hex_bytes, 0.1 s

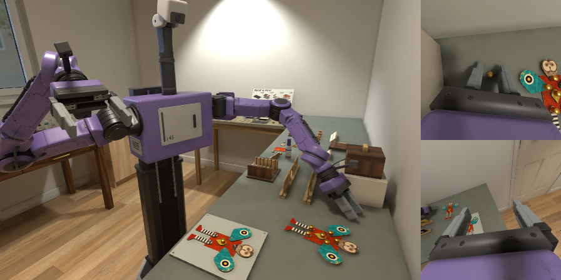R -214 89 429, 64 48 -59, -68 1 -73, 94. L 444 451 627, 45 73 -52, -76 0 -65, 35. Base. Camera 472, -1 29 96, 100 4 0

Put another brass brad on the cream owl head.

800800800800800800000800800800800800800FFF800800800
